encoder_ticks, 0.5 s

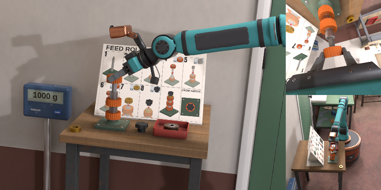R joints -12 9 95 2 22 -3, 905 183 183, 79 18 -58, -23 97 0, 55. Base. Camera -6 1515 528, 50 -83 -24, -85 -52 6
1912,2149,3124,2075,2300,2017,55,0,0,2048

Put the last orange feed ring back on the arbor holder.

1907,2151,3131,2034,2288,2067,45,0,0,2048
